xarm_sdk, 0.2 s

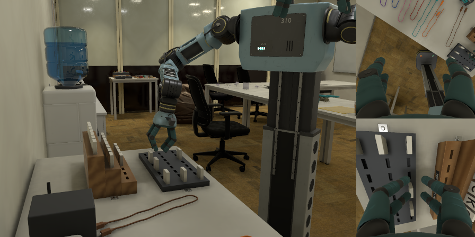R 398 -302 127, 17 -10 -98, 84 -51 20, 20, tips 19 -18 131, 19 19 132, -19 18 131, -19 -18 131. L 503 233 562, 0 0 -100, 0 -100 0, 112, tips 19 66 131, 19 -66 131, -19 -66 131, -19 66 131. Base. Camera 1219 461 468, -76 -62 -20, -64 77 1
right.set_servo_cartesian([397.8, -301.5, 127.5, 168.5, 0.1, 58.8])
right.set_gripper_position(154)
right.move_thumb(18.8, -17.8, 131.3)
right.move_index(18.6, 18.5, 131.6)
right.move_middle(-18.6, 18.0, 131.4)
right.move_ring(-18.6, -17.6, 130.9)
left.set_servo_cartesian([502.7, 232.7, 561.8, -179.9, 0.1, 0.0])
left.set_gripper_position(850)
left.move_thumb(18.6, 66.1, 131.0)
left.move_index(18.6, -66.1, 131.0)
left.move_middle(-18.6, -66.1, 131.0)
left.move_ring(-18.6, 66.1, 131.0)
base.move(0.0, 0.0, 0.0)

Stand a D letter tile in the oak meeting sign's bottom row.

right.set_servo_cartesian([364.4, -234.8, 119.9, 168.0, 0.0, 58.8])
right.set_gripper_position(155)
right.move_thumb(18.8, -17.2, 131.2)
right.move_index(18.6, 18.7, 131.5)
right.move_middle(-18.6, 17.9, 131.5)
right.move_ring(-18.6, -17.4, 130.8)
left.set_servo_cartesian([502.9, 232.6, 561.8, -180.0, 0.2, 0.0])
base.move(0.1, 0.0, 0.0)
